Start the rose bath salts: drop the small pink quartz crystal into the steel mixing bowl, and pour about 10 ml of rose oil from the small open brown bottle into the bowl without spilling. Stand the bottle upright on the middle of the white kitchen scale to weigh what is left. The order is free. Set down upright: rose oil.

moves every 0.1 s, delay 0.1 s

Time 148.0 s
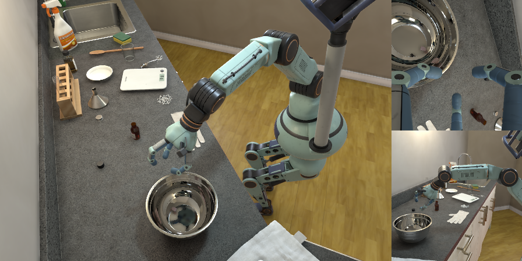C546 R472668385449582474425472560064t500461642i535520643m465520643e567614462

R481506551501500500500t500497502i501501501m499501501
R479506548t500487503i511506503m489506503
R476507548t500501501i500499502m501500502
R474508547t500490501i509505501m491505501
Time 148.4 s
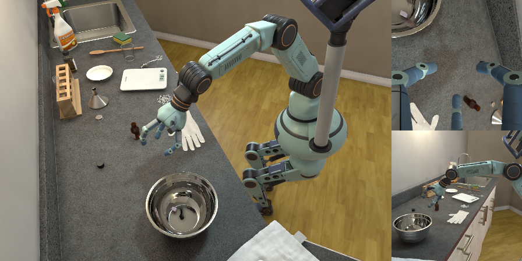C546 R463671407449582474425472560082t500451647i542525646m458524646e567610473

R473509545t500492500i507504500m493504500
R472509546
R472509545
R474507543500499500500
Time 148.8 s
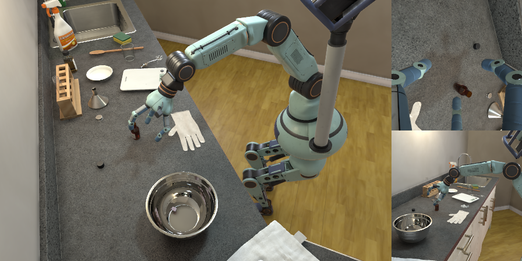C546 R452674427449582474425472560097t500443647i549528647m451528647e562612480

R477506540
R483504531501500501500
R490502520
R495500510
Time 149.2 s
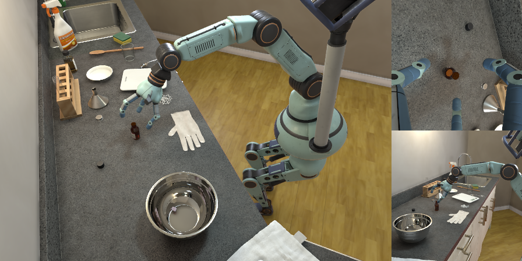C546 R443677443449582474424471559099t500442647i550529647m450529647e558615484

hold
hold
hold
hold
Rt500496501i504502501m496502501
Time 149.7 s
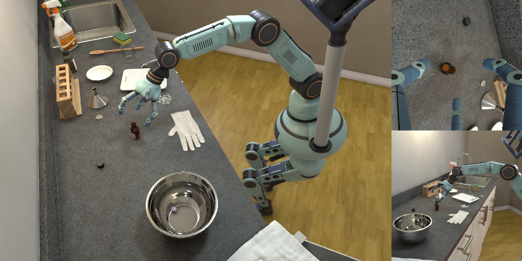C546 R442677444449582474425471559099t500442647i550529647m450529647e558615485

Rt500489501i510506501m490506501
Rt500484501i517510501m483510501
Rt500482499i517510499m483510499
Rt500489499
Rt500492499i505503499m495503499
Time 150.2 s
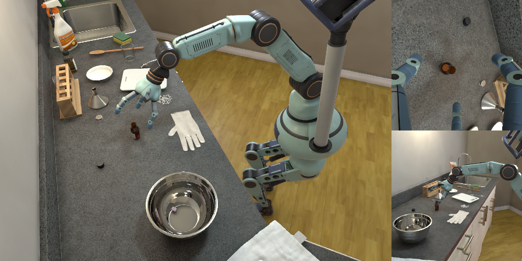C546 R443677444449582474425471559140t500423648i568539647m432539647e558615485

Rt500495499
Rt500498500
R500501500t500506500i495497500m505497500
R499507499t500513500i490494500m510494500
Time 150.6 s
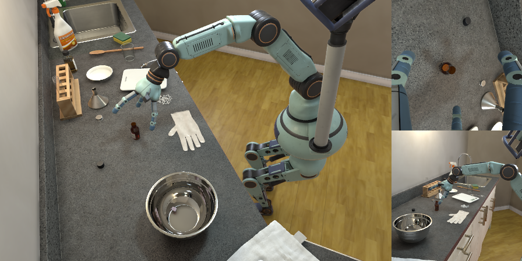C546 R442677444449582474425471559142t500418647i571541647m429541647e558615485

R498514498i490494500m510494500
R496520498t500509499i491495499m509495499
R496523498t500506500i491495500m509495500
R496525498t500505500i491495500m509495500
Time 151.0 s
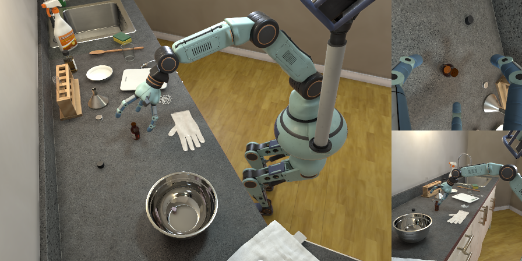C546 R441683444449582474425471559119t500432647i558534647m442534647e556617484

R496524498t500505500i490494500m510494500
R496519498t500507500i490494500m510494500
R497513498t500508500i490494500m510494500
R498511499t500508500i490494500m510494500
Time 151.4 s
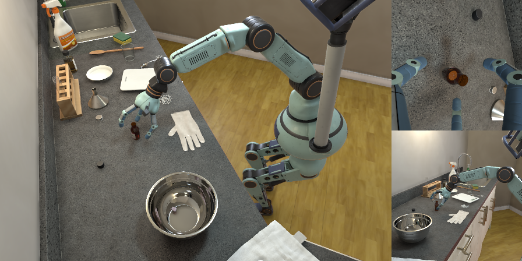C546 R440692443449582475425471559097t500439647i547527647m453527647e553620483

R499509499t500508500i490494500m510494500
R499505500t500508500i490494500m510494500
Rt500509500i491495500m509495500
R500500500t500510500i495497500m505497500
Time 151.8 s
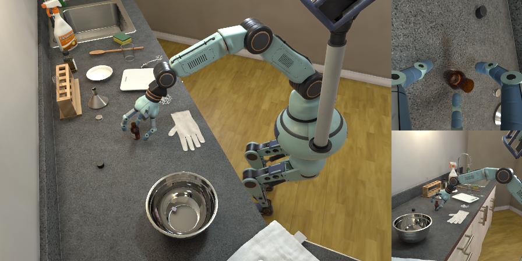C546 R439696443449582475425471559072t500449647i535520647m465520647e552621483

Rt500512500i496498500m504498500
Rt500508500i499499500m501499500
Rt500503499i494496498m506496498
Rt500505500i495497500m505497500
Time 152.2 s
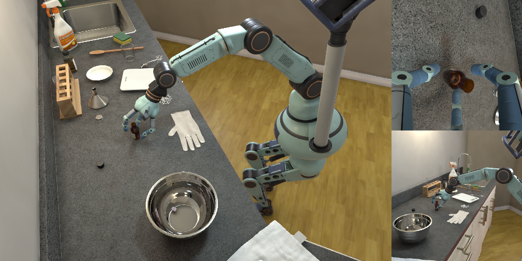C546 R439696442449582475425471559058t500461647i531518647m469518647e552621483

Rt500505500
Ri497498500m503498500
Rt500505500i496498500m504498500
Rt500505500i495498500m505498500
